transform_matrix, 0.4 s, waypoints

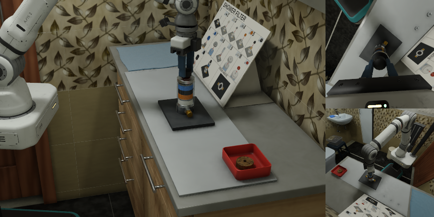R 658 0 1026, 1 0 -100, 49 87 0, 35. Base. Camera 705 -1374 1604, -8 88 -46, 100 9 0
matrix: -0.871 0.491 0.007 0.658 0.491 0.871 -0.002 0.000 -0.007 0.001 -1.000 1.026; gripper: 0.035
base: 0.000 0.000 0.000

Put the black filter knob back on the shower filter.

matrix: -0.222 0.975 0.006 0.659 0.975 0.222 -0.003 0.000 -0.004 0.005 -1.000 1.025; gripper: 0.024
base: -0.001 0.000 0.000
